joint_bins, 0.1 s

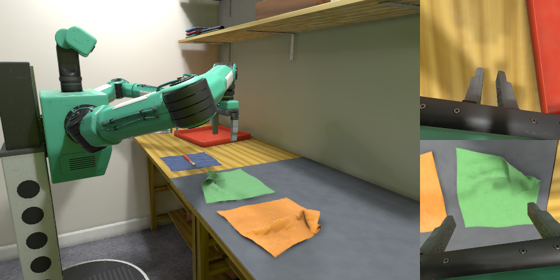R joints 124 63 -106 113 -70 97 -132, 496 -326 210, 0 0 -100, 0 100 0, 110. L joints 106 50 -105 107 83 -97 -52, 581 330 92, 10 32 -94, 96 -29 0, 20. Torso joints 494. Base. Camera -46 -1173 443, 48 84 -25, 87 -50 0

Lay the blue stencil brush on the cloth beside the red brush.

128 128 128 128 128 129 128 255 130 135 126 124 126 130 117 46 127 128 128 128
